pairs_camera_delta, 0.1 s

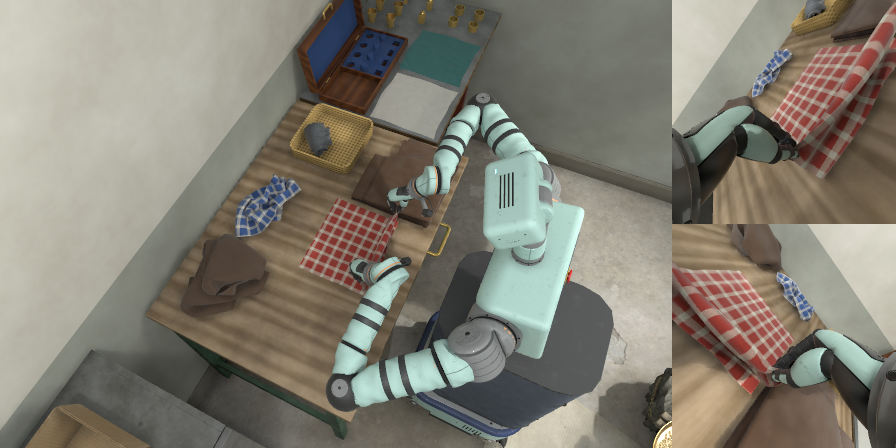R 183 -43 1460, 5 50 86, -95 -25 20, 0, tips 12 35 105, 18 41 105, 3 40 106. L 73 152 1364, 5 50 87, 78 52 -35, 0, tips 14 -33 106, 18 -45 106, 4 -40 105. Base. Camera 2148, -5 -50 -86

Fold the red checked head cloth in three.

R: position x=+1 y=+0 z=-1 rotation rx=+0.1 ry=-0.1 rz=-0.2 thumb thumb_x=+6 thumb_y=+34 thumb_z=-20 index index_x=-3 index_y=-20 index_z=-11 middle middle_x=+2 middle_y=-14 middle_z=-9 | L: position x=+0 y=+0 z=+0 rotation rx=-0.1 ry=+0.0 rz=+0.0 thumb thumb_x=+3 thumb_y=-37 thumb_z=-21 index index_x=-2 index_y=+24 index_z=-13 middle middle_x=+0 middle_y=+11 middle_z=-7 | base forward=+0 left=+0 turn_left=+0.0
